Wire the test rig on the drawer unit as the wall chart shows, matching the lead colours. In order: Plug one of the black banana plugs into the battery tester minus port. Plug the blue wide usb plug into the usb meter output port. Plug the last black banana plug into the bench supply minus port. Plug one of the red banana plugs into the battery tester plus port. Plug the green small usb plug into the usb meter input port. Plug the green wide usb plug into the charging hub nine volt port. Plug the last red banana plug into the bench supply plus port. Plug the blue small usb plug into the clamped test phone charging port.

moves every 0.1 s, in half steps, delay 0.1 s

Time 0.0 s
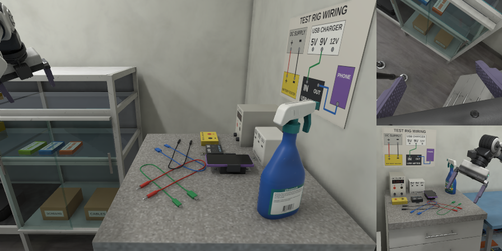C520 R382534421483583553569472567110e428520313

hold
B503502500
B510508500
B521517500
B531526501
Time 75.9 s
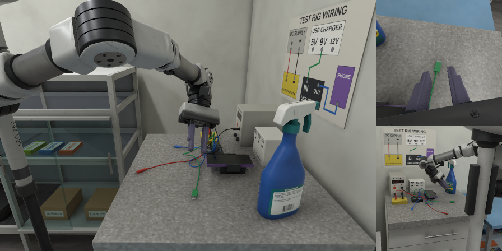C520 R511572386491573432403479490027e471499353

R495562485482560463500e514518535
R497550490487542473500
R498538495493522485500
R499522497
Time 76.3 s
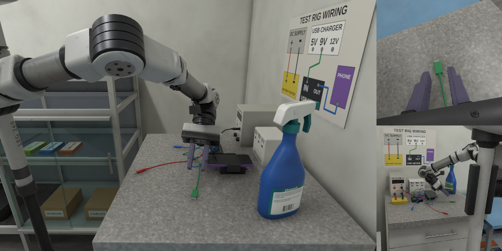C520 R510583383483569429403499523027e474503358

hold
R499500502500500500500
hold
R500502496
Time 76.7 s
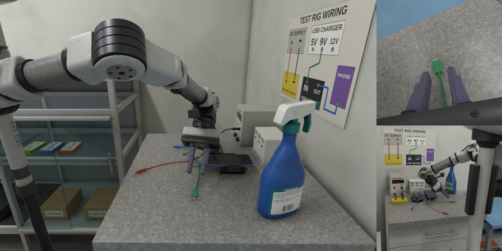C520 R510583384483569429403500524027e474504358

R499516476500494500500
R496532455500490500500
R496538455500488500500
R497538469500492500500
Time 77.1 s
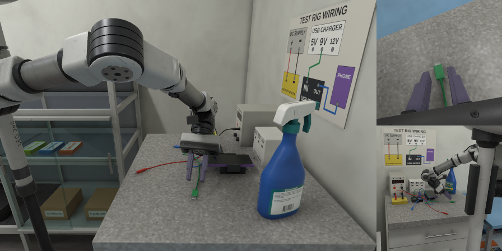C520 R510589377486568428402500518027e473505353

R499532485
R499526491501498498500
R500514496
hold
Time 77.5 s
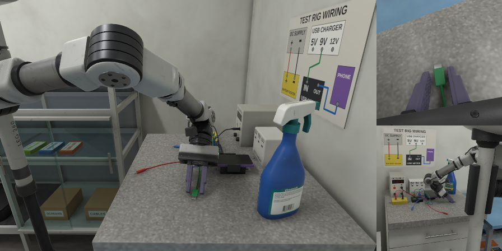C520 R510593375489569428401501516027e474506352

R499506497499500502474
hold
hold
hold
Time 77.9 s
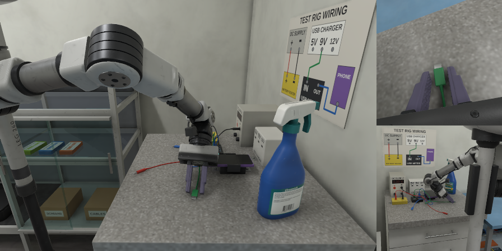C520 R510593375489568428401500516027e474507353

hold
hold
hold
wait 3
R498480499
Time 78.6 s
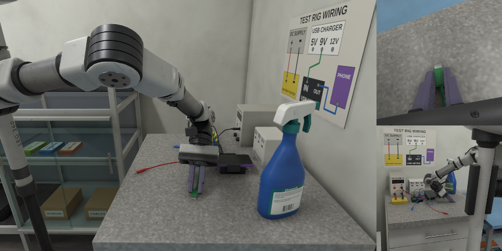C520 R510593375489568428401500516015e474507353

R499454502502496501500
R504426519512476502500
R507416539521452506500
R513416561523436507500e467434475
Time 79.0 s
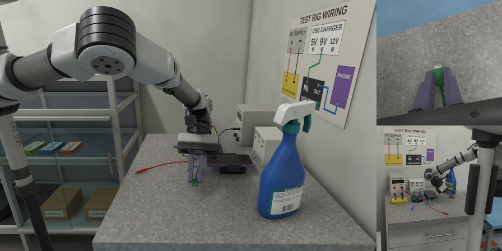C520 R510581378499574432400498499015e469496349

R522426577522430504500e477466472
R544446587516426502500e493504478
R564464591513424501500e507526488
R581484591510424497500e516540498
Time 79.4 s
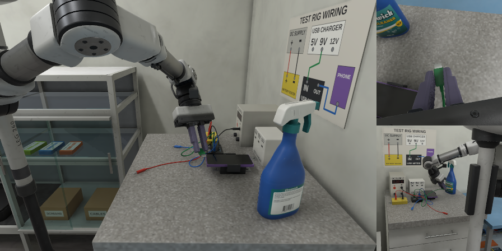C520 R518569395529581449414499449015e467494345

R590496590507424494500e517544500
R591510586502424488500e517540506
R591520586498422484500
R587530585494424481500
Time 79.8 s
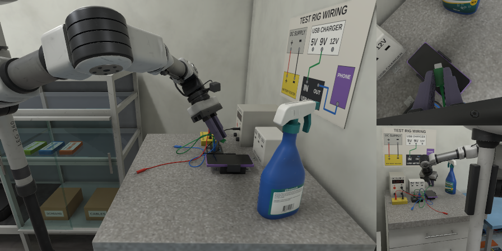C520 R536569413555579473452504412015e471502347

R581538578493430480500
R577538562491438479500
R574532541493450480500
R561522519494470487500
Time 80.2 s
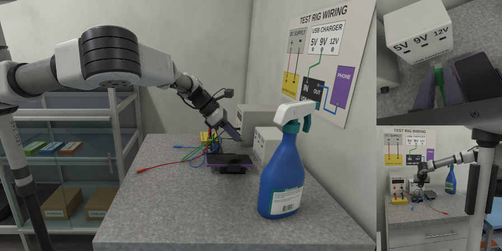C520 R552575426572569497494502400015e473508349

R543514506
R522508500501498498500
hold
R501502498
